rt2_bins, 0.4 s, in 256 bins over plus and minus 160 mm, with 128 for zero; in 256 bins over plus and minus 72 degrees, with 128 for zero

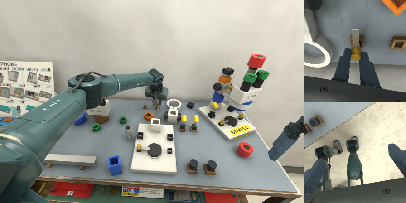R 358 -213 1063, 0 0 -100, 0 -100 0, 110. L 688 227 856, 35 3 -94, -7 100 0, 16. Base. Head 22 38. Camera 110 32 1329, 74 29 -61, 37 -93 0

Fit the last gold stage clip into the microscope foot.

0 128 128 128 128 128 128 0 111 124 172 129 130 119 233 128 128 128 128 128
